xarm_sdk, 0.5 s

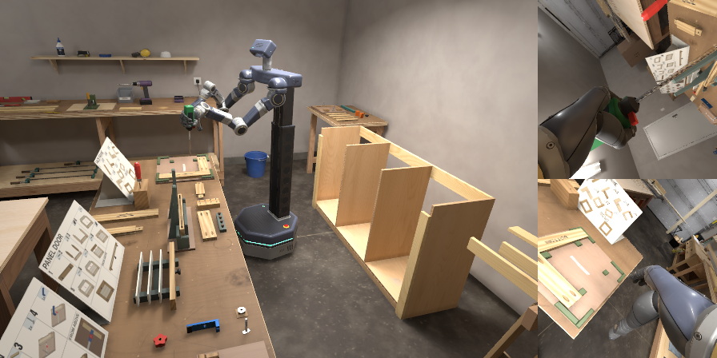R 463 -242 305, 0 0 -100, 100 0 0, 96, tips 15 -12 123, 21 106 124, 4 106 125, -13 107 122, -28 104 102. L 702 376 440, 11 99 -6, -99 11 0, 2, tips 16 -30 122, 21 -52 124, 5 -43 119, -11 -45 119, -27 -67 109. Base. Camera 1210 2022 924, -47 -78 -42, -86 50 3
right.set_servo_cartesian([462.6, -242.3, 304.7, -179.8, -0.1, 90.0])
right.set_gripper_position(850)
right.move_thumb(14.9, -12.0, 123.1)
right.move_index(21.1, 105.6, 124.2)
right.move_middle(3.9, 106.3, 125.3)
right.move_ring(-12.6, 106.7, 121.6)
right.move_little(-28.2, 104.4, 102.2)
left.set_servo_cartesian([701.7, 376.2, 439.8, -176.3, 86.8, -92.6])
left.set_gripper_position(20)
left.move_thumb(16.2, -30.3, 121.7)
left.move_index(20.6, -52.0, 123.8)
left.move_middle(5.1, -43.1, 119.4)
left.move_ring(-11.5, -45.5, 119.3)
left.move_little(-26.8, -66.5, 108.6)
base.move(0.0, 0.0, 0.0)

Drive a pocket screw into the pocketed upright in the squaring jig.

right.set_servo_cartesian([461.9, -242.8, 305.0, -179.9, -0.1, 90.0])
left.set_servo_cartesian([701.9, 423.4, 375.5, -184.9, 86.7, -111.1])
left.set_gripper_position(0)
left.move_thumb(15.3, -57.3, 111.7)
left.move_index(20.0, -34.9, 115.7)
left.move_ring(-11.2, -43.7, 118.5)
left.move_little(-26.0, -64.8, 108.5)
base.move(0.1, 0.0, 0.0)
